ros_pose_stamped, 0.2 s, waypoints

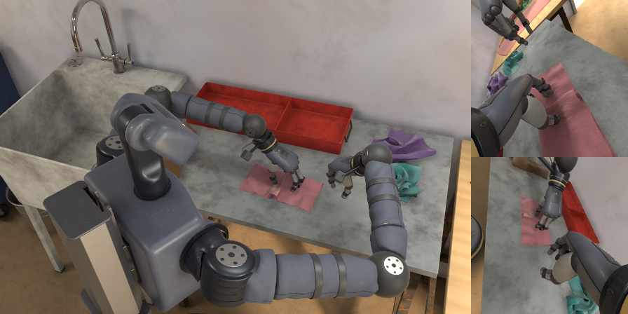R 557 -98 100, 0 -1 -100, 14 99 -1, 19, tips 15 23 124, 15 71 125, 6 43 74, -9 40 66, -21 39 60. L 514 80 15, 0 0 -100, -44 90 0, 46, tips 15 -16 124, 23 -76 125, 6 -77 125, -10 -40 64, -21 -40 59. Base. Camera -229 -694 1141, 43 59 -68, 77 -63 -6
right_pose: {position: {x: 0.5569, y: -0.0981, z: 0.1005}, orientation: {x: -0.069, y: -0.998, z: 0.007, w: 0.001}}
right_gripper: {position: 0.0193}
right_thumb: {thumb_x: 0.0146, thumb_y: 0.0228, thumb_z: 0.1241}
right_index: {index_x: 0.0149, index_y: 0.0707, index_z: 0.1250}
right_middle: {middle_x: 0.0063, middle_y: 0.0435, middle_z: 0.0743}
right_ring: {ring_x: -0.0095, ring_y: 0.0396, ring_z: 0.0659}
right_little: {little_x: -0.0212, little_y: 0.0393, little_z: 0.0598}
left_pose: {position: {x: 0.5140, y: 0.0805, z: 0.0151}, orientation: {x: 0.224, y: -0.975, z: 0.001, w: 0.000}}
left_gripper: {position: 0.0458}
left_thumb: {thumb_x: 0.0150, thumb_y: -0.0160, thumb_z: 0.1239}
left_index: {index_x: 0.0233, index_y: -0.0764, index_z: 0.1251}
left_middle: {middle_x: 0.0061, middle_y: -0.0770, middle_z: 0.1247}
left_ring: {ring_x: -0.0095, ring_y: -0.0403, ring_z: 0.0635}
left_little: {little_x: -0.0215, little_y: -0.0397, little_z: 0.0586}
base: {forward: 0.0000, left: 0.0000, turn_left: 0.000}

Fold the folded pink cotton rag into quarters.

right_pose: {position: {x: 0.5571, y: -0.0975, z: 0.0998}, orientation: {x: -0.065, y: -0.998, z: 0.009, w: 0.002}}
right_gripper: {position: 0.0192}
right_thumb: {thumb_x: 0.0148, thumb_y: 0.0221, thumb_z: 0.1241}
right_index: {index_x: 0.0145, index_y: 0.0707, index_z: 0.1252}
right_middle: {middle_x: 0.0059, middle_y: 0.0435, middle_z: 0.0746}
right_ring: {ring_x: -0.0095, ring_y: 0.0396, ring_z: 0.0660}
right_little: {little_x: -0.0209, little_y: 0.0386, little_z: 0.0601}
left_pose: {position: {x: 0.5124, y: 0.0848, z: 0.0101}, orientation: {x: 0.221, y: -0.975, z: -0.001, w: -0.003}}
left_gripper: {position: 0.0184}
left_thumb: {thumb_x: 0.0170, thumb_y: -0.0385, thumb_z: 0.1200}
left_index: {index_x: 0.0224, index_y: -0.0654, index_z: 0.1241}
left_middle: {middle_x: 0.0061, middle_y: -0.0670, middle_z: 0.1230}
left_ring: {ring_x: -0.0095, ring_y: -0.0403, ring_z: 0.0620}
left_little: {little_x: -0.0204, little_y: -0.0392, little_z: 0.0564}
